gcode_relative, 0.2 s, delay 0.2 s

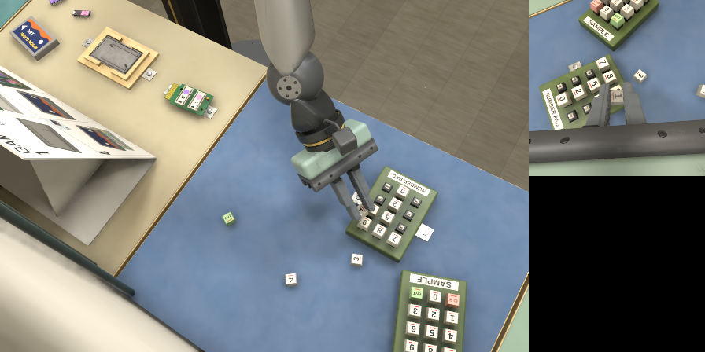R 572 -399 79, 63 -27 -73, -38 -92 1, 15. Base. Camera 673 -671 822, -31 29 -90, 83 54 -11

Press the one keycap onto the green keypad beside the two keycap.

G91 G1 X20.7 Y14.9 Z-4.3 A0.0 B1.1 C7.4 S0.0
